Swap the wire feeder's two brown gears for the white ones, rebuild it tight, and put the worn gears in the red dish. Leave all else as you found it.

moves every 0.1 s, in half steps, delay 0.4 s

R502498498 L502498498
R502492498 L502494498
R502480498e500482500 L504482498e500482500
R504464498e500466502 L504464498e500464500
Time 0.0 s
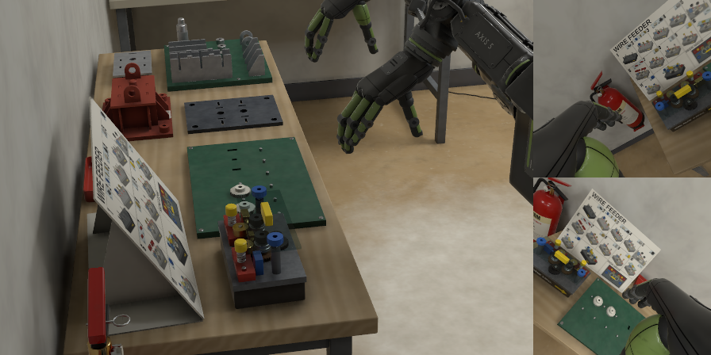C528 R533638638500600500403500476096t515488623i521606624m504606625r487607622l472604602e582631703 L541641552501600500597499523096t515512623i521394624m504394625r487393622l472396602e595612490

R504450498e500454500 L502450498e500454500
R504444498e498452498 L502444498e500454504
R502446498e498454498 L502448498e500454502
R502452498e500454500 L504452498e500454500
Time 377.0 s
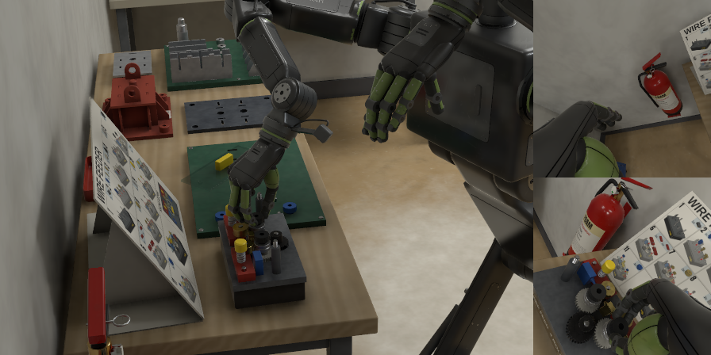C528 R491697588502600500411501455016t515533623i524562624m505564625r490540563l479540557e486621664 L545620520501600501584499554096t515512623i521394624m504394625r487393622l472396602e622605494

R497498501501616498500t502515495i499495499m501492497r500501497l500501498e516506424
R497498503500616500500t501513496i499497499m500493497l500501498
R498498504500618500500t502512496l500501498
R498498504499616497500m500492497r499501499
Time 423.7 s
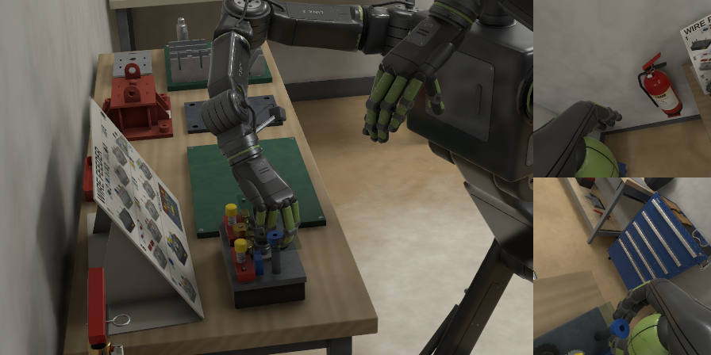C528 R500690561500600500553500415019t514530624i523562624m506565626r490543556l478542551e486620652 L545620520501600501584499554096t515512623i521394624m504394625r487393622l472396602e622605494

Rt500515496i499495499m500489496
R499498502500494500500t500507498i500498499m500495498
R500498500500486500500t500499500i500500499m499500500
R499498502500462500500t500498500i500502500m500502500
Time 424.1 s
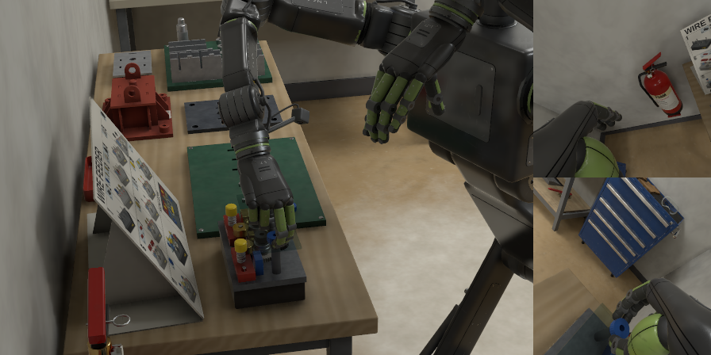C528 R500690561500600500539500408018t514531624i524562625m506565626r490543556l478542551e487615653 L545620520501600501584499554096t515512623i521394624m504394625r487393622l472396602e622605494

R499500502499428502500t499496500i500505500m500505500
R499500502500404500500
R501498503500392500500
R501496503500386500500t500498500r500499501l500499501
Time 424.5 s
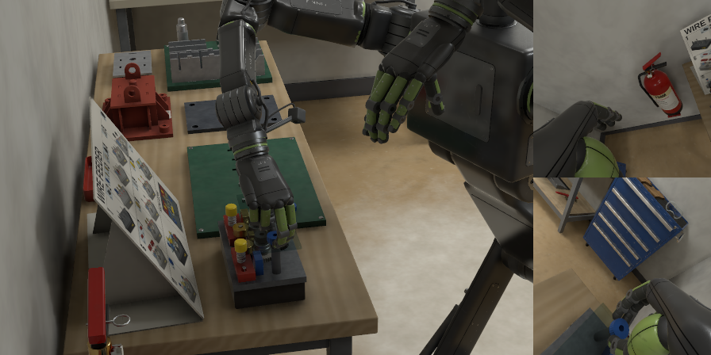C528 R500690561500600500551500414021t515529624i524564624m506566626r490543556l478542551e486619652 L545620520501600501584499554096t515512623i521394624m504394625r487393622l472396602e622605494

R502498501501384503500r500500503l500500502
R502498501501384503500i500501500r500499504l500500503
R502498501501384503500i500502501l500499503
R502496501502384501500r501497504l501497504
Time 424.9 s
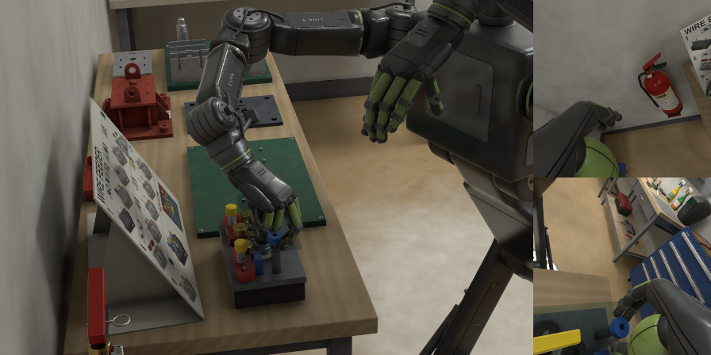C528 R499690561500600498596500473028t514526624i524567624m506570626r490543556l478542551e487630637 L545620520501600501584499554096t515512623i521394624m504394625r487393622l472396602e622605494

R501498503501386503500t501499500r500498504l501498504
R501498503501384503500l501499504
R499496502500384504500r500500502l501500502
R500496500500386504500r500500502l500500502
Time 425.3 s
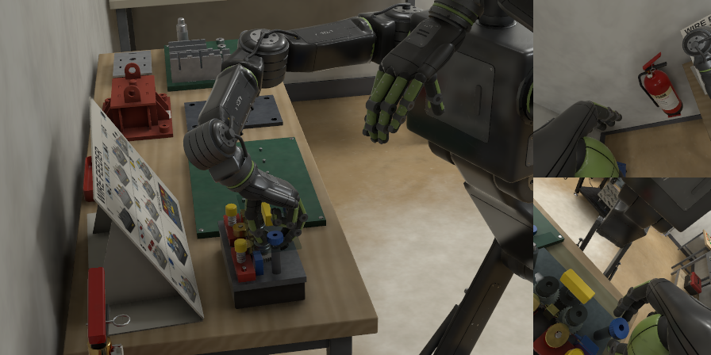C528 R499690560501600497584500554030t514525624i524569625m506570626r490541561l478540555e497632616 L545620519501600501584499554096t515512623i521394624m504394625r487393622l472396602e622605494

R499498502501386503500l500500501e506480496
R501498503501384503500r500501502e491492511
R502496501499386502500
R503496499499386502500e485460529
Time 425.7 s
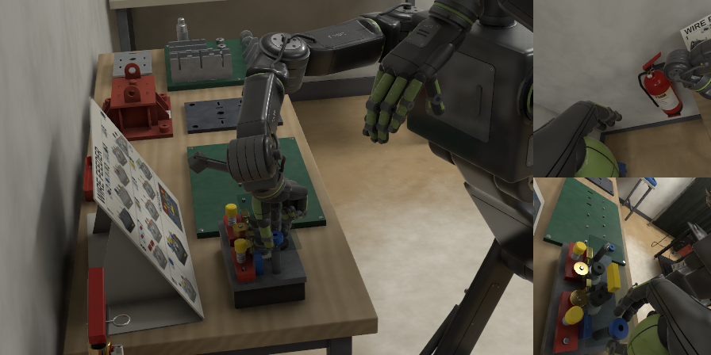C528 R499690560502600498515502599031t515524624i524570625m506570626r490540565l479539559e503629608 L545620520501600501584499554096t515512623i521394624m504394625r487393622l472396602e622605494

R502498501499386502500
R503498503499386502500
R503498503500386500500
R503498503502386501500
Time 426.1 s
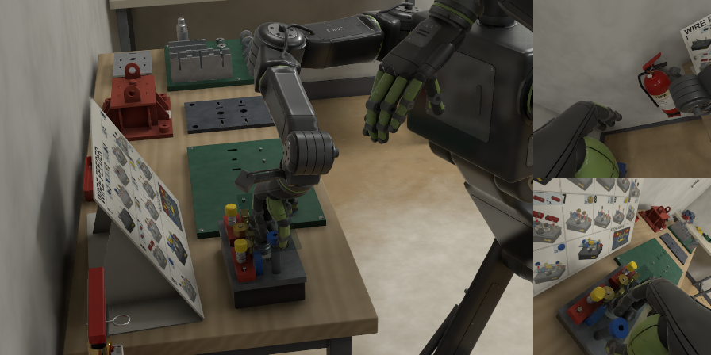C528 R499690560502600499435502576031t515524624i524570625m506570626r490540566l478539560e500624613 L545620520501600501584499554096t515512623i521394624m504394625r487393622l472396602e622605494

R503498503500388500500
R505498504500388500500
R504498506500386500500
R502498505498390499500e477502594
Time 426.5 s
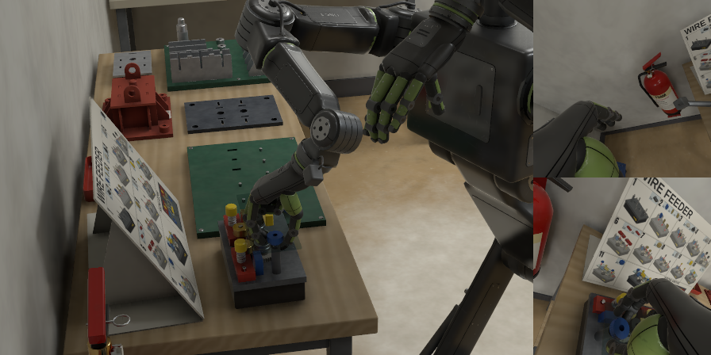C528 R500690560502600501400502501031t515524624i524570625m506570626r490541566l478539560e494617626 L545620520501600501584499554096t515512623i521394624m504394625r487393622l472396602e622605494

R500498504498400499500
R500496504498410499500
R498498504498438499500
R497496501
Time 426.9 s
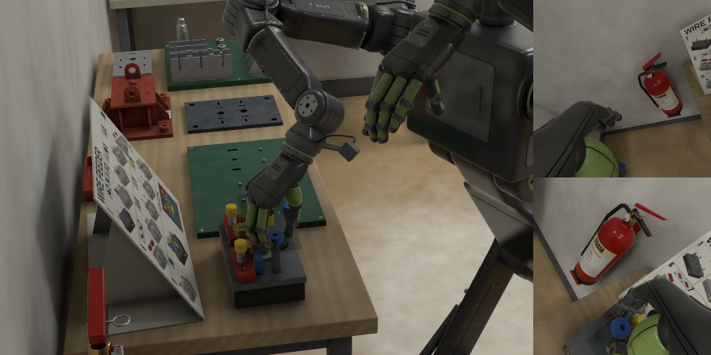C528 R501691560501600502433502426031t515524624i524570625m506570626r490541566l478539560e488616646 L545620520501600501584499554096t515512623i521394624m504394625r487393622l472396602e622605494

R500498500498496499500
hold
Rt500501500i500497500m500496499
R498498504501504498500t500504500i500495500m500494499
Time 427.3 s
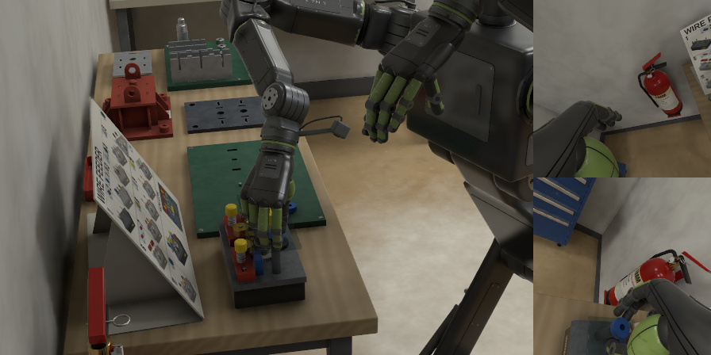C528 R501690561500600501472501404031t515524624i524570625m506570626r490541566l478539560e487616654 L545620520501600501584499554096t515512623i521394624m504394625r487393622l472396602e622605494

R498498504501508498500i500495500m500494500
R499498502500516500500i500496500
R502498501500526500500t500503501i500498500m500501500
R504500502500544500500t500504499i499497499m500496498r500500499
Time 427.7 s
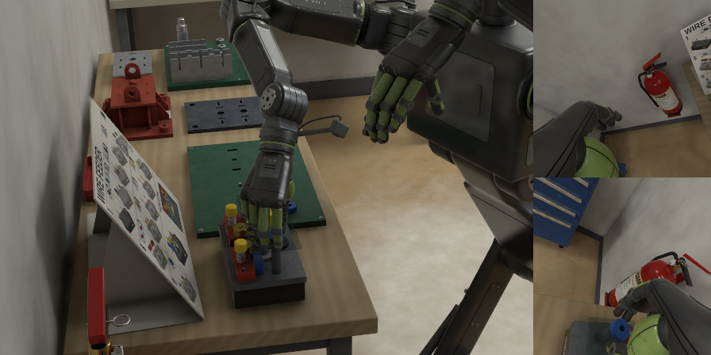C528 R501690561501600500471500404027t515525624i524567626m506567625r490541566l478539560e487617654 L545620520501600501584499554096t515512623i521394624m504394625r487393622l472396602e622605494

R502500501500562500500t501514496i499492497m499491496r500500497l501501498
R499498502500584500500t502522492i498488496m499486495e513492436
R499498502500604500500i498490497r500500497l501500497
R500498500500614500500t502521493i498489497m500486495r500500497l500500498
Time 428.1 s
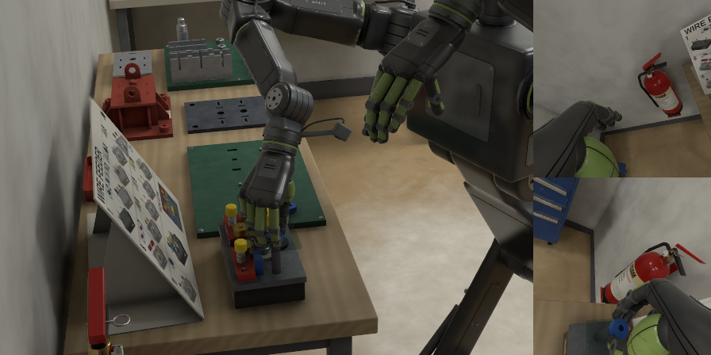C528 R501690560501600500453501412022t515529624i524563625m506567626r490541566l478539560e487617651 L545620520501600501584499554096t515512623i521394624m504394625r487393622l472396602e622605494

R499498502500616500500t501520493m500487495r500500497l500500498
R499498502501616498500t501518494i499491497m500489496r500500497l500500498e534512410
R498498504501618498500t501515496i499493498m500490497r500500497l501501498
R500498504501618498500t500511496i499495498m500492497l501501498
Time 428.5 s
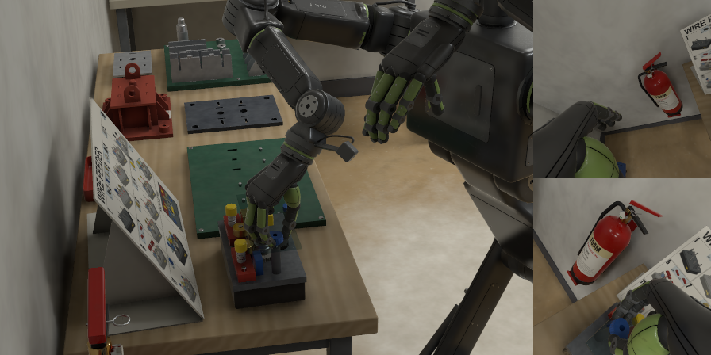C528 R500690560502600500406502465018t516530624i523561625m506565625r490541563l479539557e491616635 L545620520501600501584499554096t515512623i521394624m504394625r487393622l472396602e622605494

R500498504501616498500t500509498i499497499m500493498r500501497l500501498e539512434
R501498503501614498500t500506498i499498499m499494498l500500498e529536447
R501498503500616500500m499495498l500500498
R501500507501616498500r499501498l500501498
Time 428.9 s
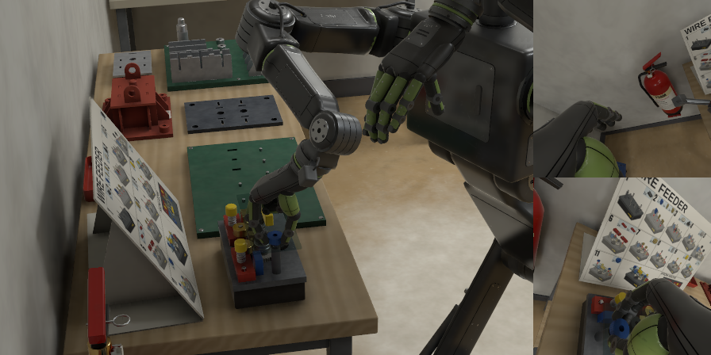C528 R499690560502600499412502548019t515530624i524561625m507565626r490540559l479540554e498620618 L545620520501600501584499554096t515512623i521394624m504394625r487393622l472396602e622605494

R502500505501614498500t500509498i500495499m500493498e517520481
R502498505498616499500t500515496i499493498m500491497r500502499
R502498505497616501500t500518494i499492497m500490496r500501500
R502500505498616499500t500516495i498492498
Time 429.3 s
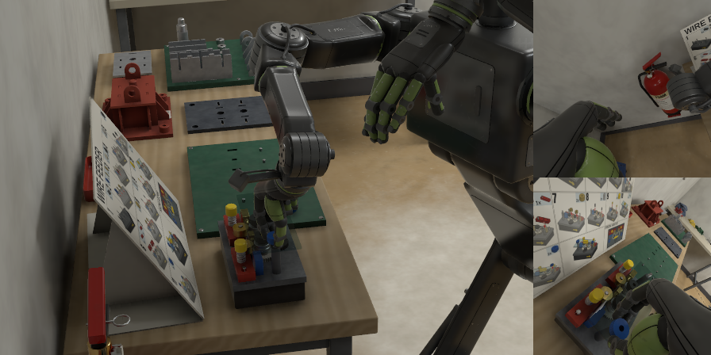C528 R499690560502600499479501598020t516529624i523562625m506565626r490541557l479541551e503628609 L545620520501600501584499554096t515512623i521394624m504394625r487393622l472396602e622605494

R502500505501616498500t500513496i499494498m500491496e468514543
R502498505501616498500m500492497
R502498505500616500500t500512497i499495499
R502500505498616499500
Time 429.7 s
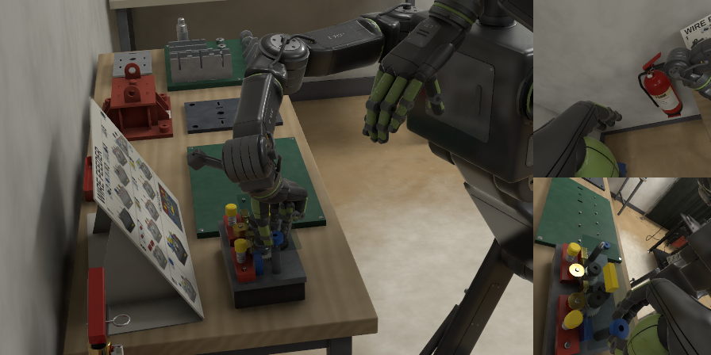C528 R499690560501600498560501580018t516530624i524561625m506564625r490543556l478542551e501632610 L545620520501600501584499554096t515512623i521394624m504394625r487393622l472396602e622605494

R501498503498616499500t500512497i499496499m499493498e456488607
R501498503500616500500t500511497
R501500503500616500500t500509498i499497499m499494498
R501500503498610499500t500508498i499497499m500494498
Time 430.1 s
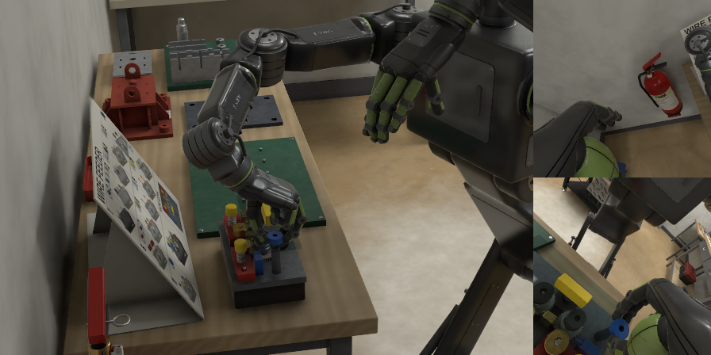C528 R499690561500600499600500506019t515529624i524561625m507564625r490543556l478542551e491632628 L545620520501600501584499554096t515512623i521394624m504394625r487393622l472396602e622605494

R501500503497602501500t500507498e501440564
R501498503497584501500i500498499m500495498
R500498504498544499500
Rt501509498i499497499m500494498
